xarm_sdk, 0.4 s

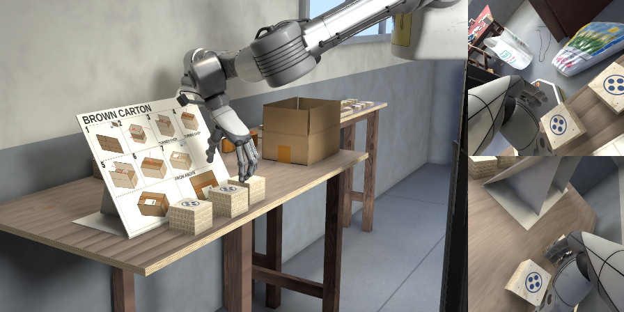R 708 -314 117, 1 -28 -96, 44 86 -25, 93, tips 10 -3 134, 25 106 136, 7 106 136, -12 106 131. L 548 97 118, 16 -23 -96, 84 -48 26, 93, tips 10 4 134, 25 -106 136, 6 -106 135, -11 -106 131. Base. Camera 429 1489 485, 7 -97 -24, -100 -7 0
right.set_servo_cartesian([708.0, -313.8, 116.8, -165.3, 7.5, 154.9])
right.set_gripper_position(763)
right.move_thumb(9.8, -3.4, 133.5)
right.move_index(25.1, 106.0, 135.7)
right.move_middle(6.8, 105.7, 135.8)
right.move_ring(-11.6, 106.0, 131.0)
left.set_servo_cartesian([547.7, 96.8, 118.0, 165.0, 6.7, 58.2])
left.set_gripper_position(762)
left.move_thumb(9.8, 3.5, 133.7)
left.move_index(25.0, -105.8, 135.7)
left.move_middle(6.4, -105.5, 135.3)
left.move_ring(-11.2, -106.2, 131.2)
base.move(0.0, 0.0, 0.0)

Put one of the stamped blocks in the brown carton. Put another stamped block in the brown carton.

right.set_servo_cartesian([708.8, -313.4, 76.8, -165.3, 7.4, 154.9])
right.move_thumb(9.7, -3.4, 133.5)
right.move_middle(6.7, 105.8, 135.8)
right.move_ring(-11.6, 106.2, 131.0)
left.set_servo_cartesian([545.6, 99.7, 77.1, 164.8, 7.1, 57.7])
left.set_gripper_position(763)
left.move_thumb(9.3, 3.6, 133.3)
left.move_index(24.9, -105.7, 135.7)
left.move_middle(6.3, -105.7, 135.3)
left.move_ring(-11.1, -106.4, 131.2)
